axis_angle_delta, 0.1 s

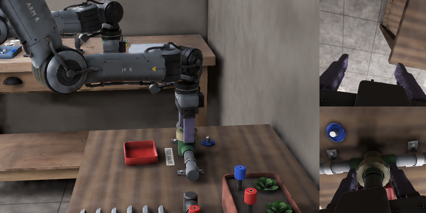R 433 32 72, 0 0 -100, 8 -100 0, 64. L 216 327 164, 0 0 -100, 0 -100 0, 94. Base. Camera 323 -1072 555, 3 94 -34, 100 -4 -2

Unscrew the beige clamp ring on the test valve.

right position: 0.0 0.0 0.0; rotation: 0.01 -0.01 -1.00 10.0; gripper: 4.7
base: 0.0 0.0 0.0
